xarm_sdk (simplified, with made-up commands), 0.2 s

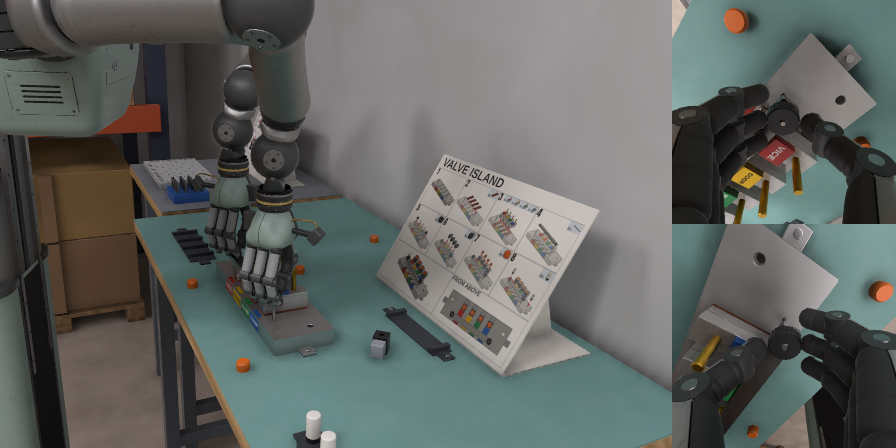R 396 -143 90, 0 0 -100, -55 -84 0, 27, tips 0 -24 145, 23 21 146, 0 21 147, -23 21 146. L 315 74 90, 0 0 -100, 53 85 0, 27, tips 0 23 145, 23 -21 147, 0 -22 147, -23 -21 147. Base. Camera 399 -1098 534, 10 94 -32, 100 -9 4
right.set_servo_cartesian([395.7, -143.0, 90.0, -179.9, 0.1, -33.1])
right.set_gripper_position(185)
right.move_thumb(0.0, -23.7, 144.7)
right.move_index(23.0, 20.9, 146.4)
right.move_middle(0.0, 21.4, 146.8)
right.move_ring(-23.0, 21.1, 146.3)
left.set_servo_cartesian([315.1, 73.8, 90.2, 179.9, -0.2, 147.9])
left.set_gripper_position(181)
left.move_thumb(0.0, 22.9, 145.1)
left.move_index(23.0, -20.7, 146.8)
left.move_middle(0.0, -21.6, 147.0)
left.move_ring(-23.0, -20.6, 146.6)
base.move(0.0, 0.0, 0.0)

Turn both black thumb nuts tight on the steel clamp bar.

right.set_servo_cartesian([395.6, -142.6, 90.2, -180.0, 0.2, -39.6])
right.set_gripper_position(55)
right.move_thumb(0.0, -17.7, 144.2)
right.move_index(23.0, 15.9, 146.4)
right.move_middle(0.0, 15.5, 146.3)
right.move_ring(-23.0, 16.0, 146.3)
left.set_servo_cartesian([314.6, 74.0, 89.6, 179.9, -0.2, 141.4])
left.set_gripper_position(54)
left.move_thumb(0.0, 14.5, 144.1)
left.move_index(23.0, -14.2, 146.3)
left.move_middle(0.0, -16.2, 146.0)
left.move_ring(-23.0, -14.5, 146.1)
base.move(0.0, 0.2, 0.0)
